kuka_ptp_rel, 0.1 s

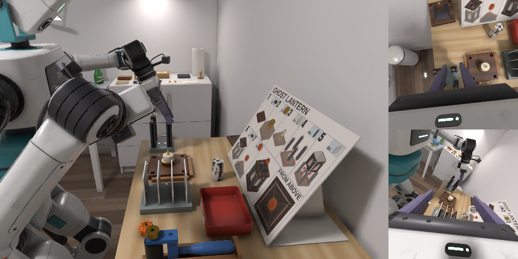R joints 6 57 32 119 -51 91 -65, 338 -244 267, 18 90 -40, 91 0 41, 128. L joints 88 33 -77 119 -109 96 75, 464 92 134, 40 -5 -91, -13 -99 0, 40. Torso joints 288. Camera 353 -786 469, 21 89 -40, 97 -23 0

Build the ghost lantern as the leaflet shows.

L: PTP_REL {A1 -1.03, A2 0.19, A3 -0.78, A4 0.26, A5 -1.36, A6 -0.77, A7 0.19}
